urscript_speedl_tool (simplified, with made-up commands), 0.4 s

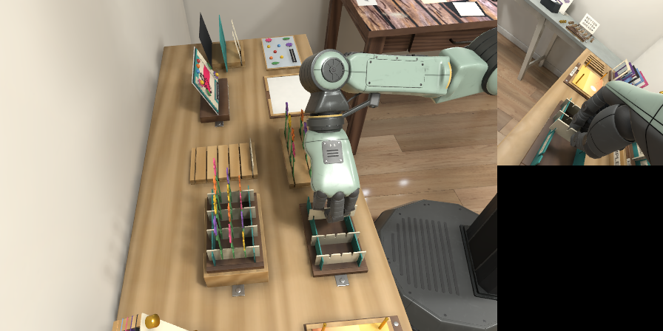R 135 579 386, -1 100 -5, 6 -5 -100, 0, tips 20 48 148, 32 63 150, 9 64 150, -14 51 67. Base. Camera 658, -4 75 66, 100 6 0

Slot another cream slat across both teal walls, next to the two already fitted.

speedl(in_tool([0.000, -0.002, 0.052, 0.00, 0.00, 0.00]), a=5)
rq_move(255)
set_thumb([0.000, 0.000, 0.000])
set_index([0.000, 0.000, 0.000])
set_middle([0.000, 0.000, 0.000])
set_ring([0.000, 0.000, 0.000])
set_base([0.000, 0.000, 0.000])
